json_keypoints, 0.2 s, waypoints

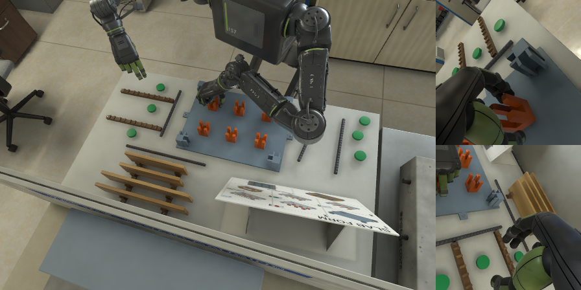R 404 -253 192, 0 0 -100, 50 87 0, 49, tips 15 15 124, 23 79 125, 7 78 125, -10 40 66, -21 39 59. L 301 -15 38, 15 5 -99, -32 95 0, 49, tips 15 -14 124, 24 -79 125, 6 -79 125, -10 -40 62, -21 -39 57. Base. Camera 740 435 916, -31 -33 -89, -59 80 -9
{"right": {"points": [404.0, -253.4, 312.5, 386.4, -283.1, 192.5, 420.7, -223.3, 192.4], "thumb": [14.9, 14.6, 124.5], "index": [23.5, 78.8, 125.4], "middle": [6.9, 78.3, 124.9], "ring": [-9.9, 40.3, 65.6], "little": [-21.5, 38.8, 59.4]}, "left": {"points": [283.3, -21.8, 156.9, 289.7, 17.4, 38.5, 312.3, -48.3, 38.4], "thumb": [14.6, -14.3, 124.1], "index": [23.6, -78.6, 125.1], "middle": [5.9, -79.0, 125.1], "ring": [-9.6, -40.2, 62.1], "little": [-21.1, -38.7, 57.1]}, "base": [0.0, 0.0, 0.000]}

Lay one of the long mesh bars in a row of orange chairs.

{"right": {"points": [403.7, -253.1, 312.6, 386.1, -282.9, 192.6, 420.3, -223.2, 192.5], "thumb": [14.9, 14.2, 124.5], "index": [23.5, 79.3, 125.2], "ring": [-10.0, 39.9, 65.0], "little": [-21.3, 39.1, 59.2]}, "left": {"points": [283.4, -21.9, 190.5, 289.8, 17.6, 72.1, 312.5, -48.7, 71.9], "thumb": [14.8, -13.7, 124.1], "index": [23.5, -78.8, 125.1], "middle": [5.9, -78.9, 125.1], "ring": [-9.7, -40.2, 63.5], "little": [-20.7, -38.8, 58.7]}}
